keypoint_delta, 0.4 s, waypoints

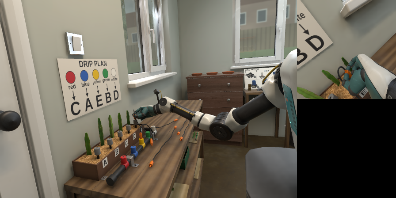R -114 281 988, -86 37 -34, -36 1 93, 0, tips 18 36 105, 18 57 108, 7 44 67, -10 40 59, -21 40 54. Base. Camera 409, -1 18 98, 100 8 0

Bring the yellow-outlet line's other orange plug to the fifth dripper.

R500502499499501503499500503t504525483i506475481m500501496r499502497l500501498 B500500500
